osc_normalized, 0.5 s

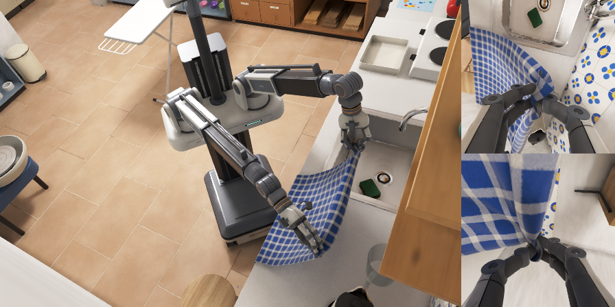R 923 92 1242, 91 27 -31, 25 25 94, 0, tips 0 -10 145, 12 5 148, -12 7 148. L 666 360 1311, 26 9 -96, 55 81 22, 0, tips 0 3 144, 12 -10 145, -12 -8 146. Camera 1329 -107 2336, -62 4 -78, 28 94 -17

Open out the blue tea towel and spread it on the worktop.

[0.001, 0.004, -0.071, 0.000, 0.000, 0.000, 1.00, 0.000, 0.000, 0.000, 0.000, 0.000, 0.000, 0.000, 0.000, 0.000, 0.019, 0.017, -0.076, -0.001, 0.008, -0.001, 1.00, 0.000, 0.000, 0.000, 0.000, 0.000, 0.000, 0.000, 0.000, 0.000]
